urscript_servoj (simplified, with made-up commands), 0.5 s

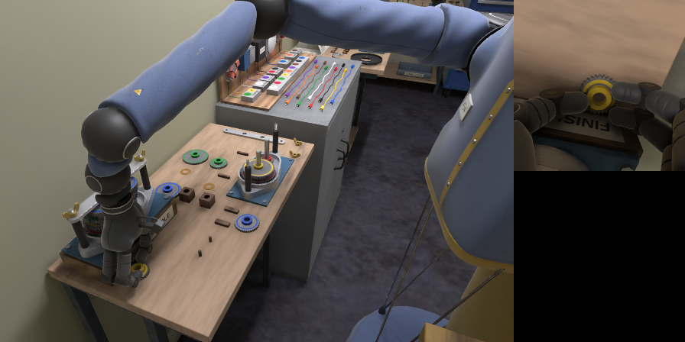R joints 101 -11 -115 64 -70 22 78, 829 263 15, 0 0 -100, 2 100 0, 22, tips 0 -23 159, 15 21 160, -15 22 160. Torso joints 644. Base. Camera 468 725 656, 15 -80 -58, -98 -19 0
servoj([1.7714, -0.1912, -2.0129, 1.1156, -1.2163, 0.3786, 1.3562])
rq_move(218)
set_thumb([0.000, -0.023, 0.159])
set_index([0.015, 0.021, 0.160])
set_middle([-0.015, 0.022, 0.160])
set_torso([0.644])
set_base([0.000, 0.000, 0.0000])

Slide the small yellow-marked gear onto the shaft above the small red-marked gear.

servoj([1.7705, -0.1924, -2.0131, 1.1148, -1.2161, 0.3781, 1.3566])
rq_move(226)
set_thumb([0.000, -0.025, 0.159])
set_index([0.015, 0.019, 0.160])
set_middle([-0.015, 0.012, 0.160])
set_base([0.000, 0.000, 0.0001])
